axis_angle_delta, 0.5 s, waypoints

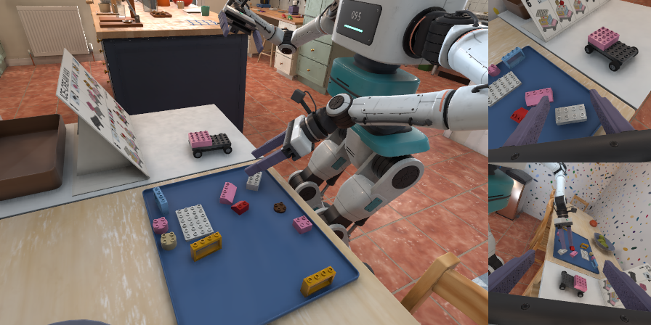R 426 -212 1033, 2 95 -31, 91 11 40, 128. L 472 213 813, 66 -31 -68, -42 -91 0, 75. Camera 642 804 1233, -19 -80 -57, -98 20 5

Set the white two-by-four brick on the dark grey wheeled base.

right position: 0.0 0.0 0.0
left position: -0.4 0.6 -0.6; rotation: 0.05 0.23 0.97 0.3
